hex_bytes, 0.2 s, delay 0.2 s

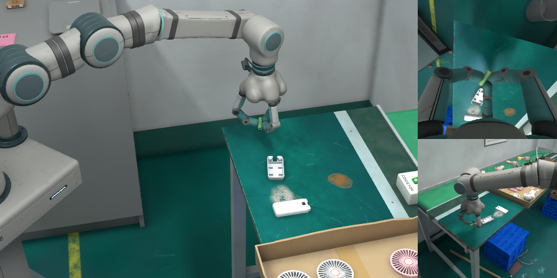R 112 1146 1523, 0 100 0, 100 0 -9, 11, tips 0 -19 160, 11 7 160, -12 8 159. Camera 1201, -2 61 79, 100 3 0

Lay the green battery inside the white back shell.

5FD8A37E380080D7CDF5D800800800800800800800800800
